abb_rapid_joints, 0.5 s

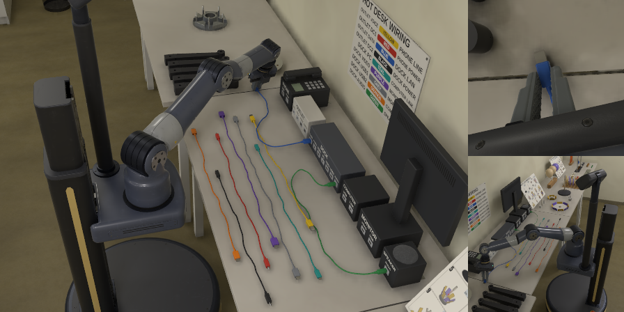R joints -39 79 16 19 76 -66, 578 510 23, -7 35 -93, 98 20 0, 14. Torso joints 383. Base. Camera -38 -1305 1280, 21 73 -65, 96 -26 2
MoveAbsJ [-38.9,78.6,16.0,19.2,75.7,-65.9], vmax, fine, tool0;
g_MoveTo 14.0;
Set_torso [383.4];
Set_base [0.0,0.0,0.0];

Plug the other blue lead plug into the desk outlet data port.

MoveAbsJ [-37.4,66.9,31.9,17.4,68.3,-55.9], vmax, fine, tool0;
g_MoveTo 0.1;
Set_base [0.0,-0.1,0.0];
